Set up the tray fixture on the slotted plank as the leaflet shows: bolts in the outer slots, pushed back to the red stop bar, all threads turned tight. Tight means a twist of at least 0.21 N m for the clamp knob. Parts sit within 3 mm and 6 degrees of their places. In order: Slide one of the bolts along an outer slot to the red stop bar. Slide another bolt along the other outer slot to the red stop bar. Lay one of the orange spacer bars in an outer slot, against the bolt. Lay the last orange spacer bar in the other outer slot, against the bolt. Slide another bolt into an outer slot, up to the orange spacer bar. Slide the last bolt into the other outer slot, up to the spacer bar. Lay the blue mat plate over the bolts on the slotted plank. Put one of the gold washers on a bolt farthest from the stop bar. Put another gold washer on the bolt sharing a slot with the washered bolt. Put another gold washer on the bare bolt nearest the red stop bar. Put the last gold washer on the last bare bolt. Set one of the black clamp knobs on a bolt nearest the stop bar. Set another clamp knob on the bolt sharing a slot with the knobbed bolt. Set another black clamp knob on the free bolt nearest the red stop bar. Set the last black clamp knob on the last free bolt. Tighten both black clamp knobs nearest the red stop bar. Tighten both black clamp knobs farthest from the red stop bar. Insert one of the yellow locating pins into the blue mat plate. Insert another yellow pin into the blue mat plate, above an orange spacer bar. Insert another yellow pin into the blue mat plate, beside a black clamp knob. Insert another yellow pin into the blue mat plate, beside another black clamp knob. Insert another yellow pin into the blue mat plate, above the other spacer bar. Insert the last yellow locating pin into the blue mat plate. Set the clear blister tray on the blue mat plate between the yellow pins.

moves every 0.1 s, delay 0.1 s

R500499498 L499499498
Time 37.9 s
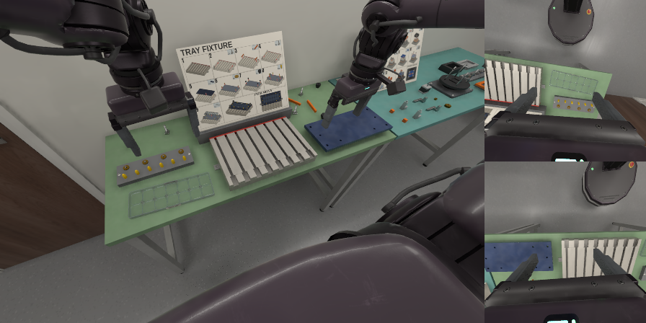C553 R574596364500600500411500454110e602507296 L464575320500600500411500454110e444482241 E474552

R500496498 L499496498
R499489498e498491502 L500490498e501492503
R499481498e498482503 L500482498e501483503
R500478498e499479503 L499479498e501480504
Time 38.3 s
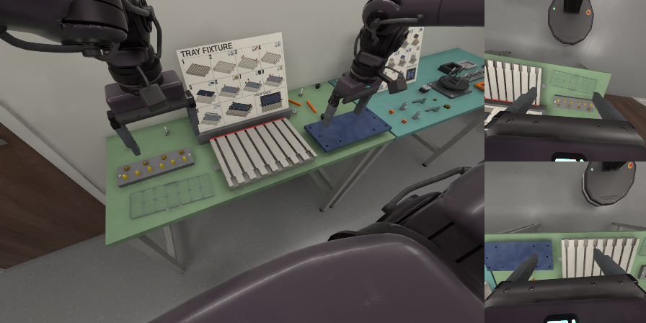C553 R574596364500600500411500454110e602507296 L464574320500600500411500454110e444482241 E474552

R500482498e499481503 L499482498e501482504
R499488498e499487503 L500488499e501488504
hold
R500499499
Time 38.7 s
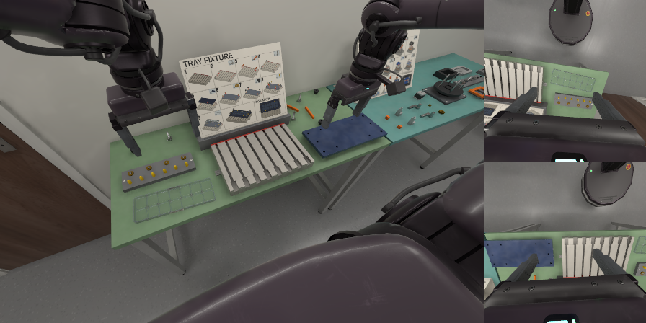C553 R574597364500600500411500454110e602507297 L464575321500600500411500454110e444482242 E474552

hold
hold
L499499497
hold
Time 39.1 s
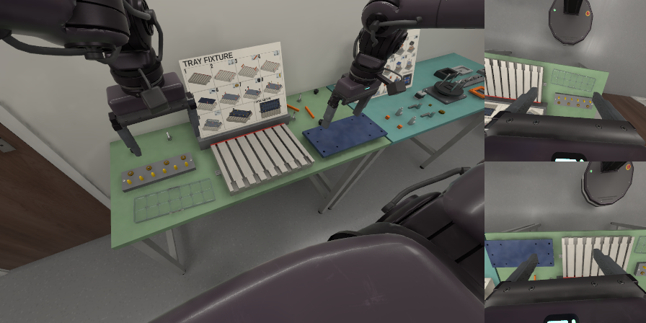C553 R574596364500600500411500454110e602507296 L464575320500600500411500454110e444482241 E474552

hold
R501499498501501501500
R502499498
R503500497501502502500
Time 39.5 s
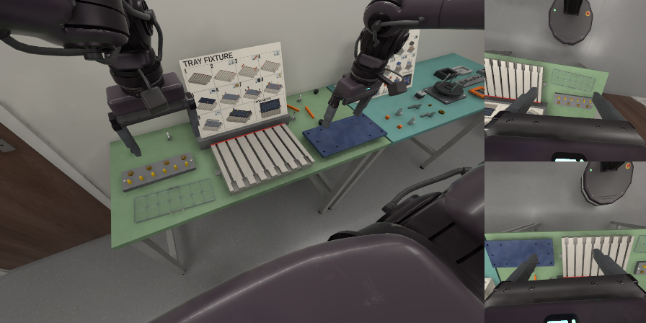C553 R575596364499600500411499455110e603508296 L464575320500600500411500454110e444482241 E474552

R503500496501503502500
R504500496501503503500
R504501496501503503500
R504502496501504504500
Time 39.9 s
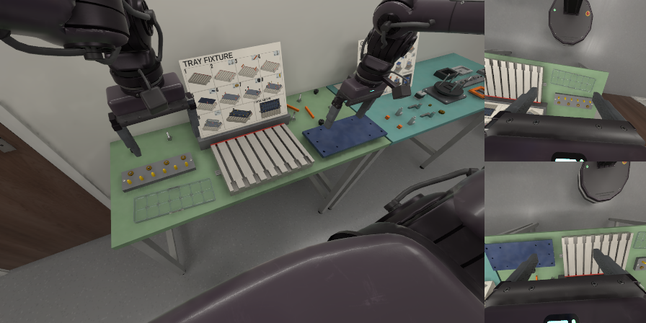C553 R577597363495600502409496459110e606510293 L464575320500600500411500454110e444482241 E474552

R502503495501504505500
R501504495501504505500
R499505495501504505500e512515494
R497506495501503506500e513518494
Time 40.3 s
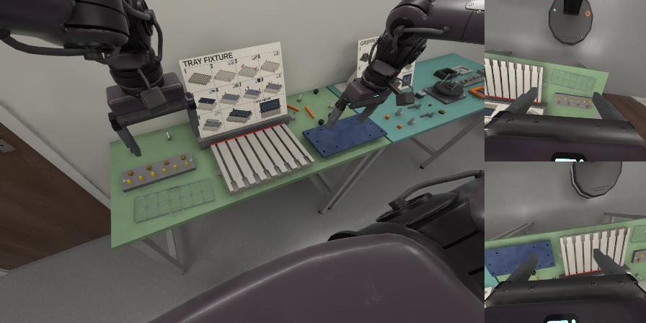C553 R577599362487599504407489465110e612516289 L464575320500600500411500454110e444482242 E474552

R494507495501503507500e512519495
R491508495501503508500e511521496
R487509495501502508500e510523498
R483509496501501508500e509524500
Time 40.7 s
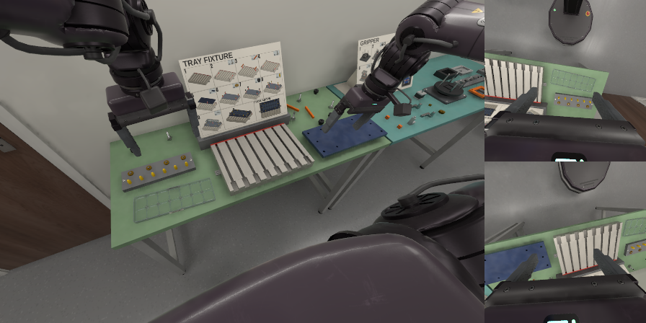C553 R572604361474596506408477469110e617524287 L464575320500600500411500454110e444482242 E474552

R479508497501501508500e507525503
R475507498501500508500e506526504
R471506498501498508500e504527507
R467504498501497508500e501526510
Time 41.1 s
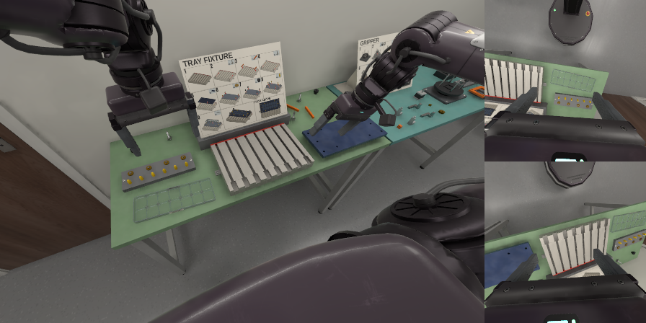C553 R563607360463593507411467468110e620535288 L464575321500600500411500454110e444482242 E474552

R463502498501496508500e498524513
R461501497501495507500e497524515
R460500496501494506500e494522518
R461499493500494506500e493518518
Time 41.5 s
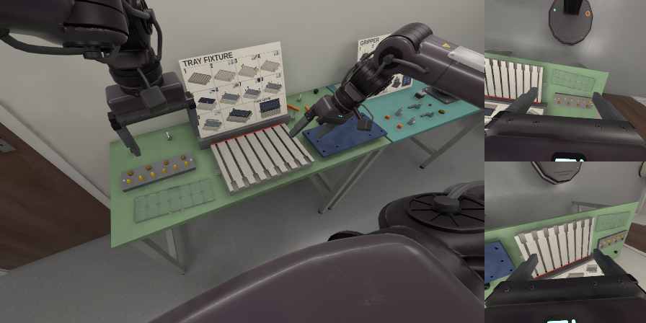C553 R546608360453588504418458461110e618545293 L464575321500600500411500454110e444482241 E474552

R462499490499493504500
R463498488498491503500
R465498486498491502500e488509521
R468497486499491500500e487503520 Le501500504
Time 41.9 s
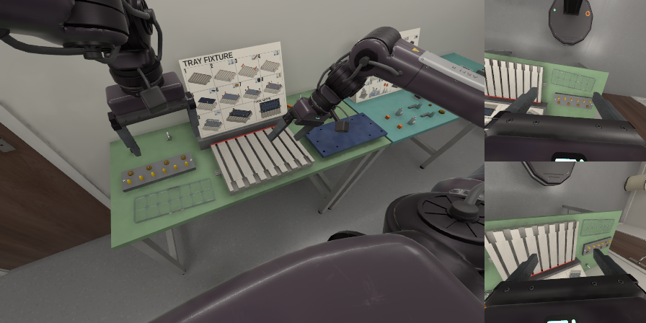C553 R528608354449586495426453452110e614551301 L464576320500600500411500454110e444483241 E474552

R472497485499490498500e486499521
R474496484500489497500e485496521
R478496485500490496500e484492519
R484497487500491495500e485491518
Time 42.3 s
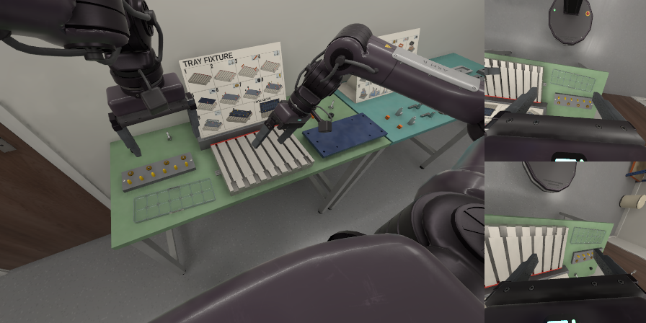C553 R519607349454588488431456442110e608549310 L464575320500600500411500454110e444482241 E474552

R488496489501492494500e485488516
R492496490502493493500e486484513
R495495492502494492500e487481512
R499494494503494492500e486481510
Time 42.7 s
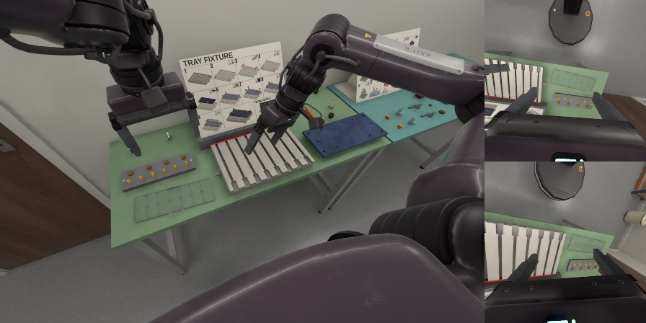C553 R515605345465593485434465434110e602542315 L464575320500600500411500454110e444482241 E474552

R502494496503495492500e487480508
R505494497503496491500e488479506
R507494499504497491500e489479504
R508493500504498492500e490481502
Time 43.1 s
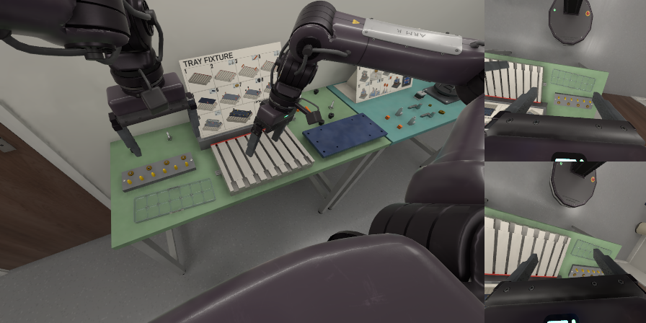C553 R518603345478597489435477428110e598533317 L465575320500600500411500454110e444482241 E474552

R510493501504499492500e491481501
R511493502504499492500e492481500
R511492502503499493500e492482499
R510492502503500494500e493484498
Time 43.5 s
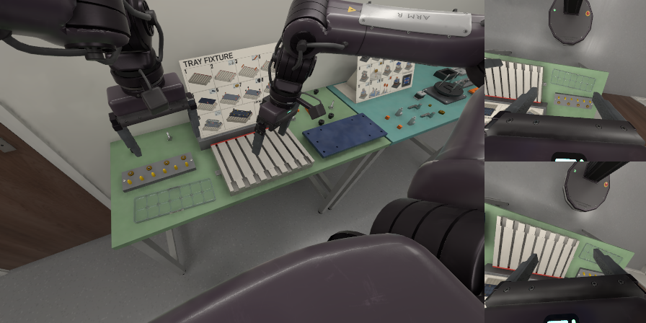C553 R522600346490599494434488426110e595525317 L465575320500600500411500454110e444482242 E474552

R510493503503501494500e494486498
R510494502503501495500e495487497
R508494501503501496500e496489497
R507494501502501496500e496491498
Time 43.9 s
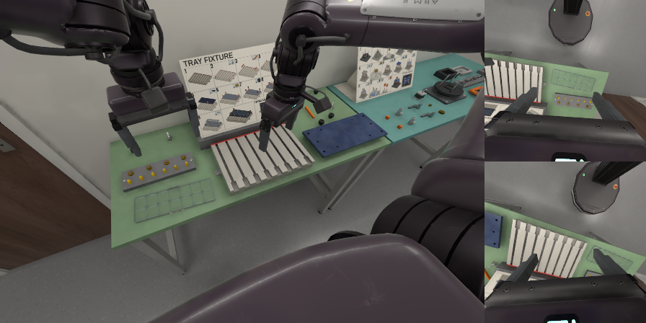C553 R527598348497600498432497426110e594520315 L465575320500600500411500454110e444482241 E474552

R505495500501500497500e496493499
R503497500501500498500e497496500
R502498499e498498501
Re499499501
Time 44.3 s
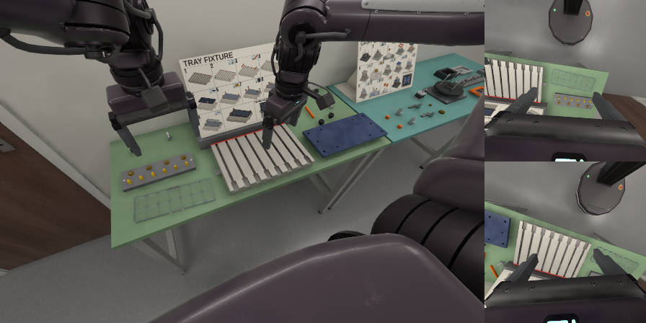C553 R529596348500600500432500427110e593518314 L465575320500600500411500454110e444482241 E474552

hold
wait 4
R499498497
hold
hold
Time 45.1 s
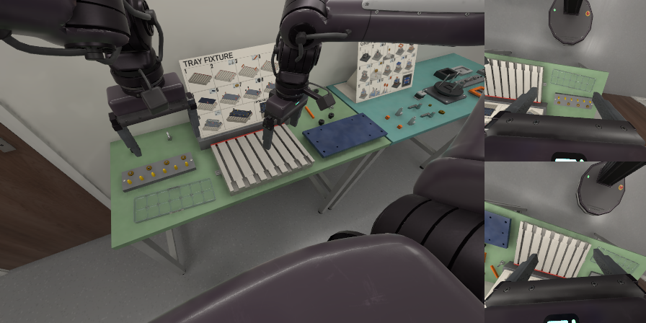C553 R528596348500600500432500427110e593518314 L465575320500600500411500454110e444482242 E474552

R499499498
hold
E502500
E519501
E547503
E576505
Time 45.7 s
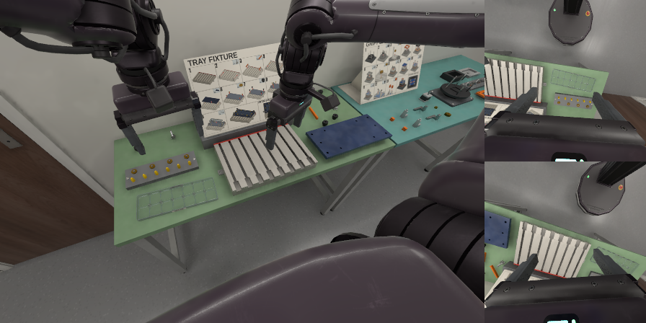C553 R537596346500600500427500432110e599517307 L471575323500600500408500461110e445482246 E478552

E590506
E582506
E555504
hold
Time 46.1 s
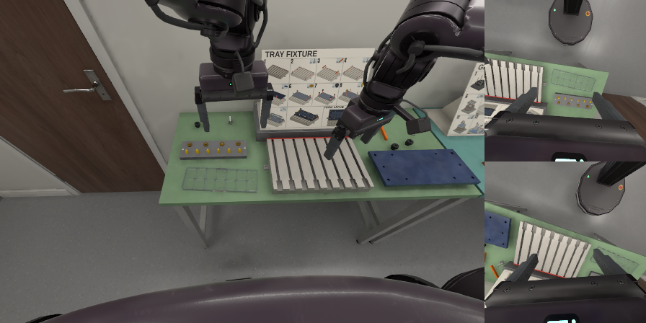C554 R576596327500600500407500463110e620517269 L506575329500600500400500497110e454482266 E499554

hold
hold
hold
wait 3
B504497497
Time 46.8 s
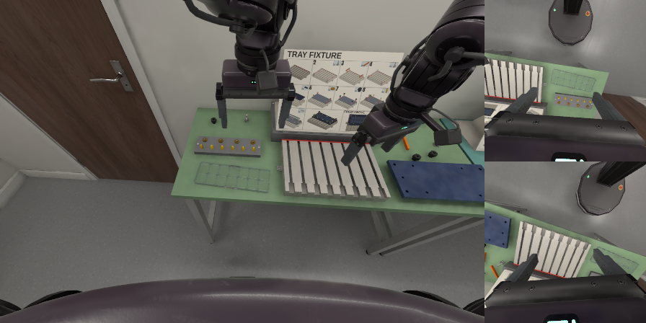C554 R578596325500600500406500465110e620517266 L508575329500600500400500499110e455482267 E500554

B512490492
B520482486
B528475480
B535469475
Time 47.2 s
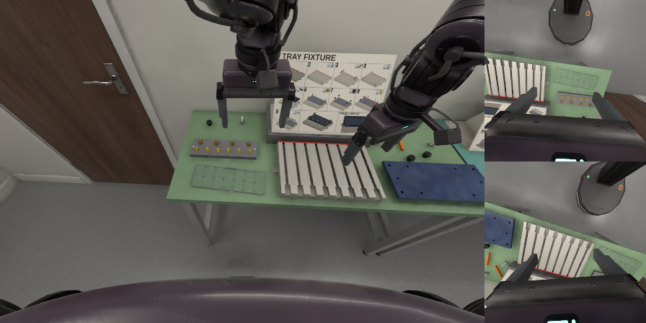C554 R578595326500600500406500465110e624517269 L509574330500600500400500499110e459482272 E500554

B540464471
B542461469
B543460468
B543460468
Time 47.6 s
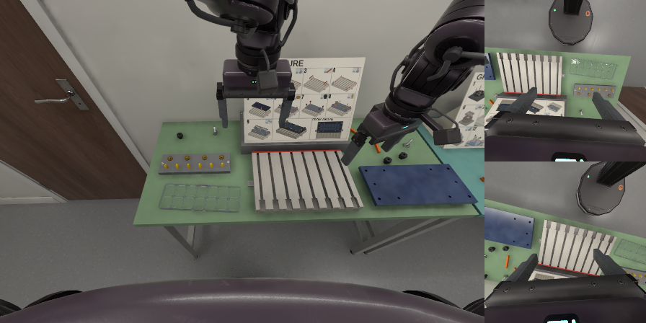C554 R578596325500600499406500465110e621517265 L508575329500600500400500499110e455482267 E500554

B542461469
B538465472
B533470476
B527477481
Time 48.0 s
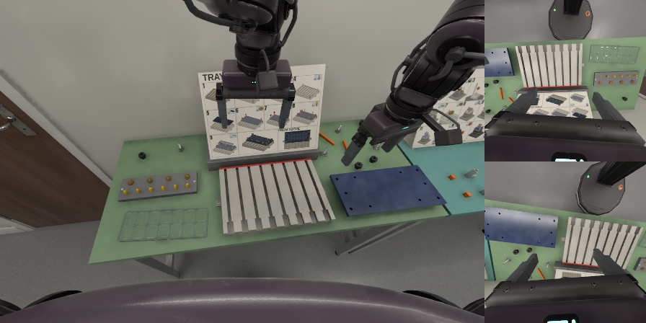C554 R577596325500600499406499465110e621517266 L508575329500600500400500499110e456482268 E500554

B519483486
B510491492
hold
hold
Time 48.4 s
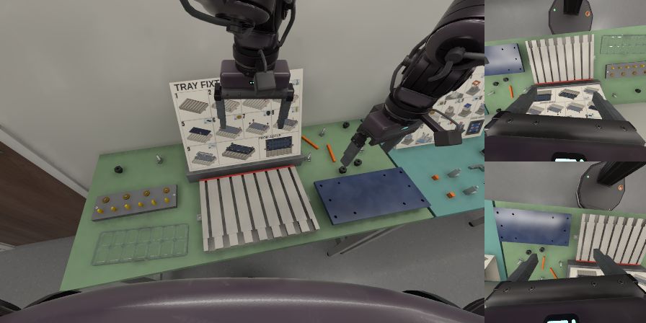C555 R577596324500600499406499465110e619517264 L507575328500600500400500499110e453481265 E500554

hold
hold
hold
hold
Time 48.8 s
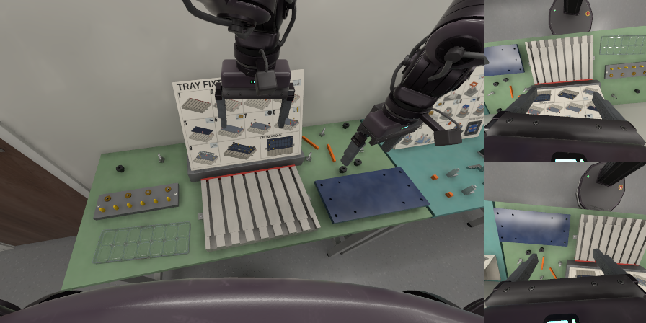C554 R578595325500600500406500465110e621517267 L508575329500600500400500499110e456482268 E500554

hold
hold
hold
hold
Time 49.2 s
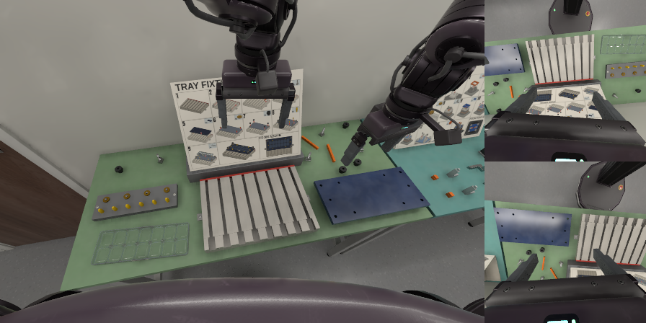C554 R577596325500600500406500465110e620517266 L508575329500600500400500499110e454482267 E500554

L486512498500488500460
L472525497500475500460
L462534496500466499460e464512524
L455539495500461499500e451523535
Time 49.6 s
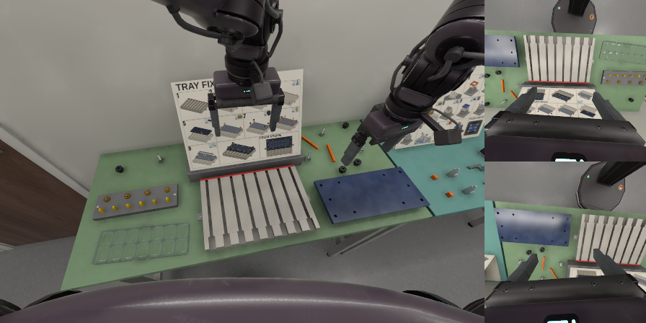C554 R577596325500600500406500465110e620517266 L500582328500600500404500474110e445484273 E500554

L452541495500459500460e449530535
L453541495500459501460e450537531
L454540494500459501460e451542525
L454540494500459501462e450547519
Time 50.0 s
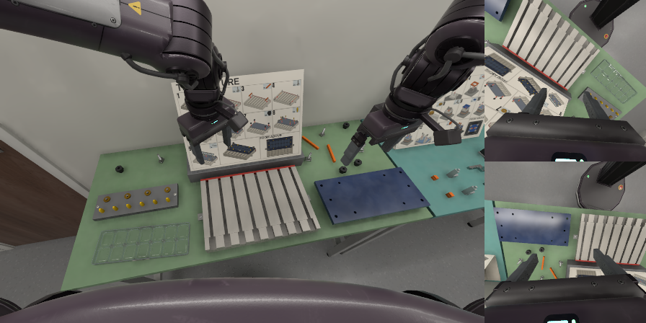C554 R578596325500600500406500465110e621517266 L480601326501600499438500421070e421500285 E500554

L454540494500459500500e452549512
L453541494500459500500e456547504
L453542495500459501500e461543497
L454541496500459501500e466541492
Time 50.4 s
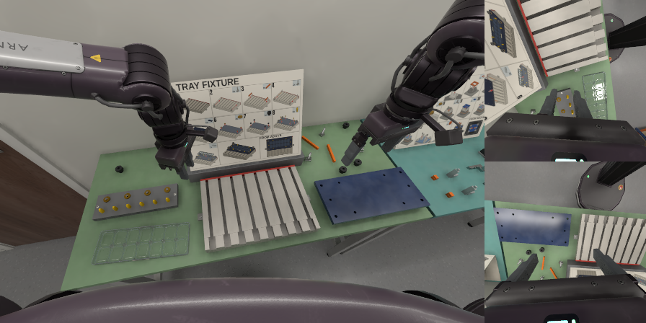C554 R578596325500600500406500465110e621517266 L460619324501600499498499400032e401521287 E500554

L454539501500456501500
L454536508501457500500e475535487
L458528523501472500500e486527494
L462519538500489500500
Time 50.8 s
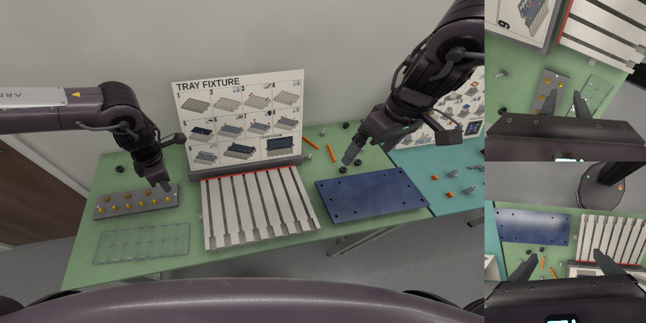C554 R578596325500600500406500465110e621517266 L440636326500600499557499418032e390535282 E500554

L469509550500500501500
L475502555501504501500e520509523
L479499557501505500500
L479501554501505500500
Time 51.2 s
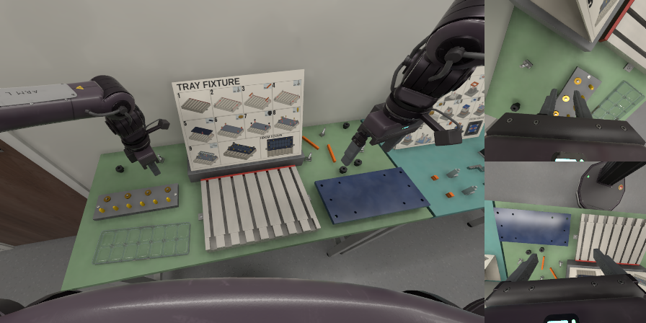C554 R578596325500600500406500465110e621517266 L426640349500600499559499419032e398539290 E500554

L482508548501503500500
L486517538501499500500e534525526
L492524522501494500500e525530518
L497525508501491500500
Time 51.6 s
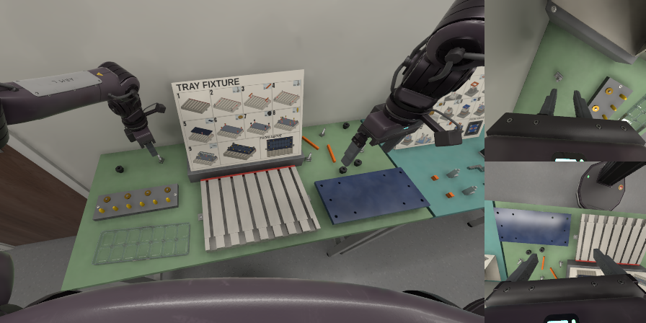C554 R578596325500600500406500465110e621517265 L418647368501600499558499419032e410548300 E500554

L500515501501494500500
L501504499
hold
L501499498
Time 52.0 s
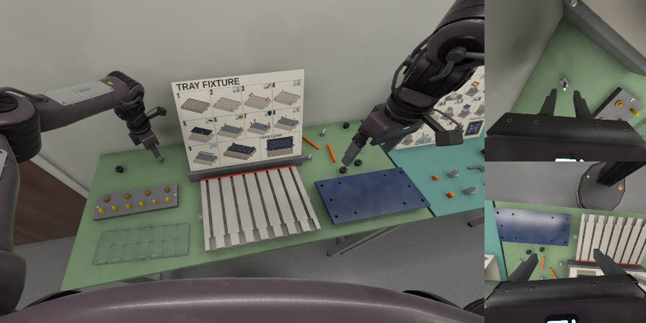C554 R578596325500600500406500465110e621517265 L418652369501600500564499423032e412551301 E500554

hold
hold
L500499498
L500498497
